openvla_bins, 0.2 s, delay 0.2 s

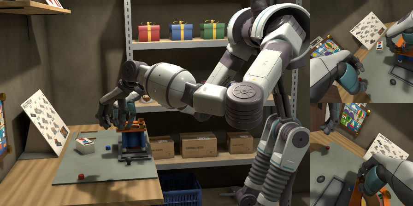R -145 105 1737, -1 98 22, -100 0 -4, 20, tips 17 38 152, 35 75 154, 8 81 155. L -166 87 1504, 3 98 21, 93 5 -36, 38, tips 21 -29 153, 34 -87 154, 9 -87 154. Base. Camera 623, -3 -98 -22

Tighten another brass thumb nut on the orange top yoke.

127 118 127 128 126 127 68 129 122 128 128 135 127 128 133 128 134 124 140 128 124 129 81 128 128 128 128 128 128 128 128 128 128 128 128
